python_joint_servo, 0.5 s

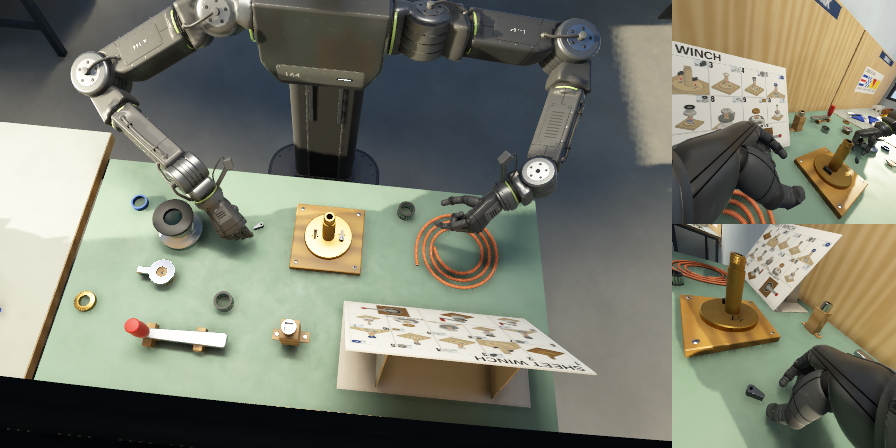R joints 41 64 -63 122 66 -44 24, 417 -146 815, -18 25 -95, 82 57 0, 14, tips 13 21 105, 13 58 105, 5 37 62, -9 34 56, -18 33 51. L joints 102 97 -118 112 149 -44 -16, 398 292 950, -21 -79 -57, -97 26 -1, 25, tips 13 -13 105, 13 -65 106, 6 -37 62, -8 -34 55, -18 -33 50. Torso joints 672. Camera 840 64 1819, -41 0 -91, -9 100 4
right.servo_j([0.710, 1.118, -1.107, 2.125, 1.148, -0.767, 0.421])
right.gripper.move(0.014)
right.move_thumb(0.013, 0.021, 0.105)
right.move_index(0.013, 0.058, 0.105)
right.move_middle(0.005, 0.037, 0.062)
right.move_ring(-0.009, 0.034, 0.056)
right.move_little(-0.018, 0.033, 0.051)
left.servo_j([1.775, 1.685, -2.055, 1.960, 2.593, -0.766, -0.277])
left.gripper.move(0.025)
left.move_thumb(0.013, -0.013, 0.105)
left.move_index(0.013, -0.065, 0.106)
left.move_middle(0.006, -0.037, 0.062)
left.move_ring(-0.008, -0.034, 0.055)
left.move_little(-0.018, -0.033, 0.050)
torso.move(0.672)

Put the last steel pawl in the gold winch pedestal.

right.servo_j([0.651, 1.064, -1.133, 2.141, 1.005, -0.757, 0.504])
right.gripper.move(0.015)
right.move_thumb(0.013, 0.020, 0.104)
right.move_ring(-0.009, 0.034, 0.055)
right.move_little(-0.017, 0.033, 0.050)
left.gripper.move(0.026)
left.move_index(0.013, -0.066, 0.106)
left.move_middle(0.006, -0.037, 0.061)
left.move_ring(-0.008, -0.033, 0.055)
